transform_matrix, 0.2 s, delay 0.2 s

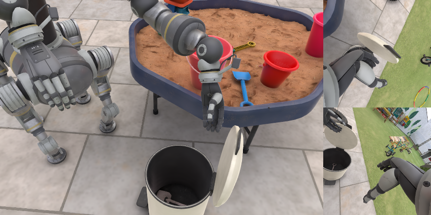R 589 -98 758, 0 0 -100, 100 0 0, 81, tips 13 -10 103, 18 89 104, 3 90 105, -11 90 102, -24 88 86. L 819 195 626, 55 -79 -27, -16 -42 89, 49, tips 13 -8 104, 18 -70 105, 3 -70 105, -11 -71 102, -23 -73 92. Camera 1057 -189 1143, -53 44 -73, 64 77 0
right matrix: -0.002 1.000 -0.002 0.589 1.000 0.002 0.001 -0.098 0.001 -0.002 -1.000 0.758; gripper: 0.081; thumb: 0.013 -0.010 0.103; index: 0.018 0.089 0.104; middle: 0.003 0.090 0.105; ring: -0.011 0.090 0.102; little: -0.024 0.088 0.086
left matrix: 0.819 -0.155 0.553 0.819 0.452 -0.421 -0.787 0.195 0.355 0.894 -0.274 0.626; gripper: 0.049; thumb: 0.013 -0.008 0.104; index: 0.018 -0.070 0.105; middle: 0.003 -0.070 0.105; ring: -0.011 -0.071 0.102; little: -0.023 -0.073 0.092

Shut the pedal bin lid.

right matrix: -0.001 1.000 -0.002 0.589 1.000 0.001 0.001 -0.098 0.001 -0.002 -1.000 0.758
left matrix: 0.825 0.047 0.563 0.858 0.564 -0.020 -0.825 0.238 -0.028 0.999 -0.043 0.717; gripper: 0.050
